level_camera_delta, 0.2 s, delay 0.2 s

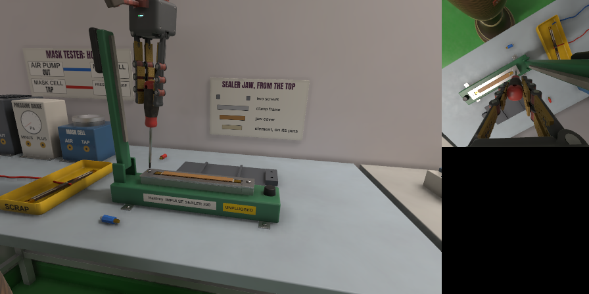R -150 44 530, -7 100 2, -79 -7 61, 31. Base. Camera 296, 1 29 96, 100 -3 0

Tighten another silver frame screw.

R498499502508385497469 B500500500
